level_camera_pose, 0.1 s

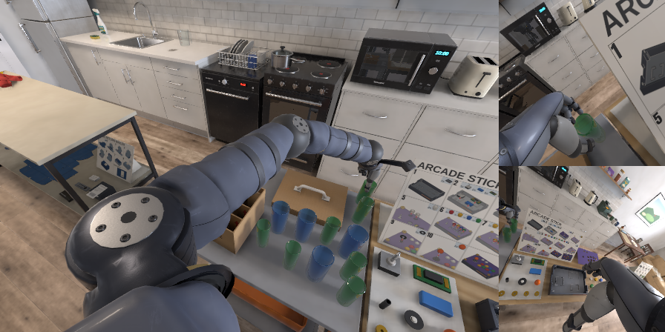R 452 206 -26, 0 100 0, 81 0 58, 96, tips 15 -12 123, 21 106 124, 4 106 125, -13 107 122, -28 104 102. L 445 568 535, 12 99 -9, -61 0 -79, 33, tips 15 -14 124, 15 -80 126, 7 -44 74, -10 -40 66, -21 -39 60. Base. Head 54 42. Camera 1477, 0 67 74, 100 0 0
R613552243500600500581500558096t500500500i500500500m500500500r500500500l500500500 L611642384512599491439500421033t500500500i500500500m500500500r500500500l500500500 B500500500 E500500

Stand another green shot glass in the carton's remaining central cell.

R613552244 L611642384512599491439500421031t500498500i500502500m500501499 E499500
